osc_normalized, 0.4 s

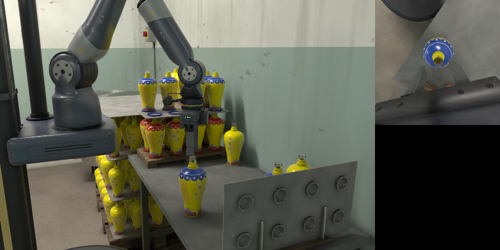R 366 -205 212, 0 0 -100, 55 83 0, 48. Base. Camera 25 -1059 504, 35 91 -23, 93 -36 -1

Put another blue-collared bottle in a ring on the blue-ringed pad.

[0.003, 0.012, -0.003, 0.000, 0.000, 0.000, 0.12, 0.000, 0.000, 0.000]
